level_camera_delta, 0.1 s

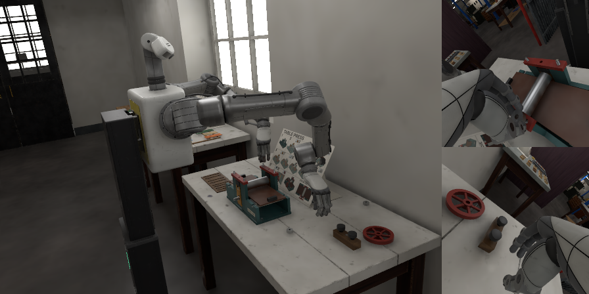R 316 691 1221, -8 100 -6, 29 -3 -96, 40, tips 14 23 134, 25 79 135, 6 79 136, -11 79 132. L 138 586 1579, 0 100 0, 12 0 99, 18, tips 16 -33 134, 25 -66 135, 7 -68 136, -11 -61 132. Base. Camera 794, -3 31 95, 99 11 0

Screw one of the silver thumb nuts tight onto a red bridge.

R500500500500500500501t500500500r500500500 L500500500500500500485t500487496i499506498m500507498r500500500 B500500500
